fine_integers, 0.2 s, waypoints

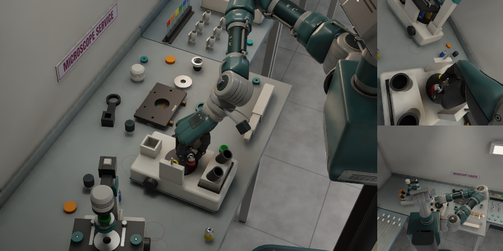R 411 -35 96, 0 1 -100, 89 46 1, 11, tips 16 29 124, 15 65 125, 7 45 69, -10 42 62, -22 40 56. Base. Camera 385 862 1186, 3 -68 -73, -99 -9 5
41064,-3519,9600,-16361,-26768,-192,1067,1648,2891,12368,1548,6450,12461,651,4465,6939,-975,4163,6201,-2191,4040,5583,0,0,0

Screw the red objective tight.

41076,-3532,9604,-16370,-26761,-184,1415,1086,2739,12371,1996,6600,12462,646,4460,6944,-977,4160,6170,-2157,4042,5538,-17,-13,1
